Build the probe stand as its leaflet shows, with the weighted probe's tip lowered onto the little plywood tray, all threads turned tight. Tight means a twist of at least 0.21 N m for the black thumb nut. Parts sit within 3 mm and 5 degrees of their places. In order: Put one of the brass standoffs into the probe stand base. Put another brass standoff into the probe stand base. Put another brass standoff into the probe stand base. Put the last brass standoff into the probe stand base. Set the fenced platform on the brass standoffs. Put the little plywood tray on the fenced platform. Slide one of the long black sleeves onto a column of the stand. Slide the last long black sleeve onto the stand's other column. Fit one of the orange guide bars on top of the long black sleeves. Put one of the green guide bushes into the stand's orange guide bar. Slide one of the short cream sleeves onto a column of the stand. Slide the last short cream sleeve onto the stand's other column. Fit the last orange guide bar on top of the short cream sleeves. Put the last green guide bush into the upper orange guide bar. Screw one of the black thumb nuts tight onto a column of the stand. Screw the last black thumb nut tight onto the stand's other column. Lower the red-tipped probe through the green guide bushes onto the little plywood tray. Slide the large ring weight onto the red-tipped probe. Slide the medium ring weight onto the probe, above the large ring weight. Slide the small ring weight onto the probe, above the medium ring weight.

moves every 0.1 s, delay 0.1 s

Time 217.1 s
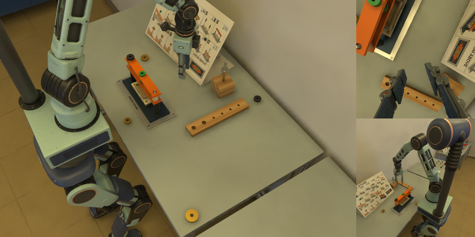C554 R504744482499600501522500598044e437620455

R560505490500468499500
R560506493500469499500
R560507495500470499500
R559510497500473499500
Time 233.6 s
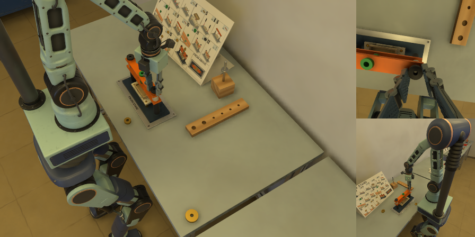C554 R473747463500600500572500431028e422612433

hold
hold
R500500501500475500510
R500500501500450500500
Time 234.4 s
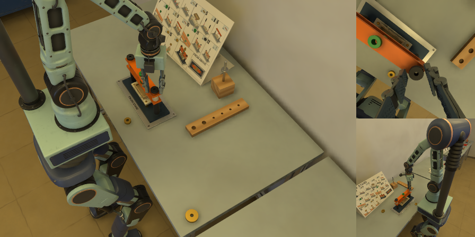C554 R473747463500600500599500511038e422612433

R500500500501442500500
R500500499500441500500
R500500500500441500500
R500500500500441500500
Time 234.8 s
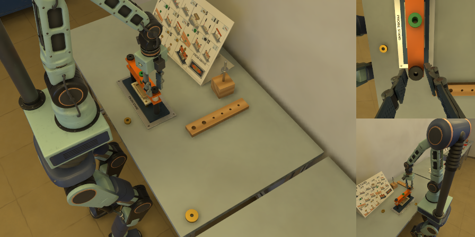C554 R473747463501600500554500584038e422612433

R500500500500441500500
R500500500500441500500
R500500500500441500500
R500500500500441500500
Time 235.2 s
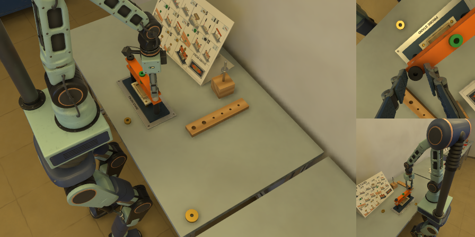C554 R473747463501600500467500594038e422612433

R500500500500442500500
R500500500500442500500
R500500500500442500500
R500500500500441500500
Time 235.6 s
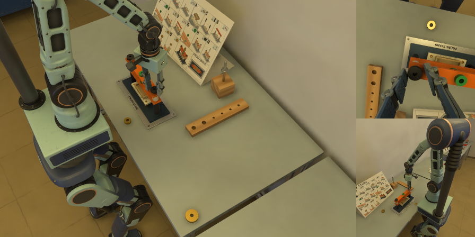C554 R473747463501600500406501535038e422612432

R500500500500441500500
R500500500500442500500
R500500500500442500500
R500500500500441500500
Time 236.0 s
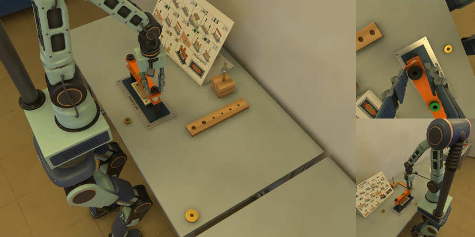C554 R473747463501600501414501449038e422612432

R500500500500442500500
R500500500500441500500
R500500500500442500500
R500500500500444500479
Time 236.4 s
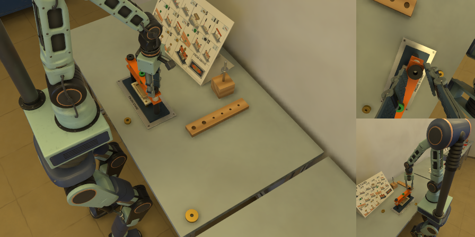C554 R473747463500600500486500401038e422612432

R500500500500466500500
R500500500500488500500
hold
hold
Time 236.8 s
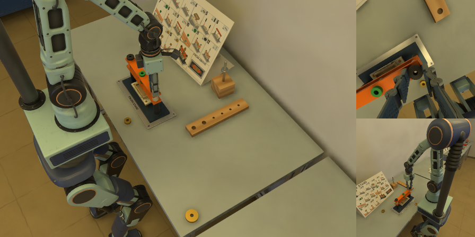C554 R473747463500600500527500404029e422612432

hold
R500500501500504500500
R500500501500523500500
R500500501500544500500
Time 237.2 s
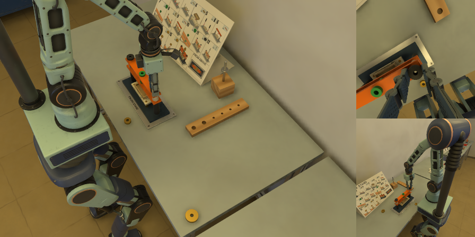C554 R473747463500600500525500403028e422612433

R500500501500554500500
R500500500500556500500
R500500500500555500500
R500500500500554500500
